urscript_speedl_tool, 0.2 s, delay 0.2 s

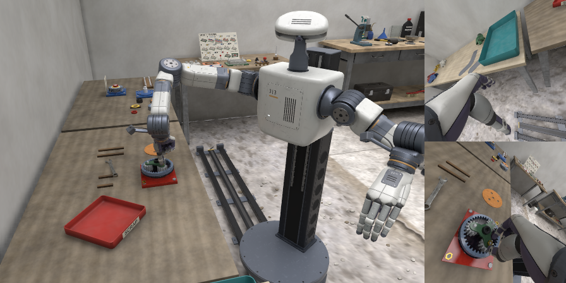R -206 616 1112, 0 100 0, -3 0 100, 8, tips 15 31 125, 16 63 125, 6 44 74, -10 40 66, -21 39 59. L 391 518 622, 0 100 0, 72 0 69, 96, tips 15 12 123, 21 -106 124, 4 -106 125, -13 -107 122, -28 -104 102. Base. Camera 705, 0 44 90, 100 1 0

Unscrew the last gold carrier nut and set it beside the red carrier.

speedl(in_tool([0.003, 0.003, 0.000, -0.01, 0.00, 2.07]), a=5) # right
rq_move(234) # right
set_thumb([0.000, 0.000, 0.000]) # right
set_index([0.000, 0.000, 0.000]) # right
set_middle([0.000, 0.000, 0.000]) # right
set_ring([0.000, 0.000, 0.000]) # right
set_little([0.000, 0.000, 0.000]) # right
speedl(in_tool([0.000, 0.000, 0.000, 0.00, 0.00, 0.00]), a=5) # left
rq_move(0) # left
set_thumb([0.000, 0.000, 0.000]) # left
set_index([0.000, 0.000, 0.000]) # left
set_middle([0.000, 0.000, 0.000]) # left
set_ring([0.000, 0.000, 0.000]) # left
set_little([0.000, 0.000, 0.000]) # left
set_base([0.000, 0.000, 0.00])
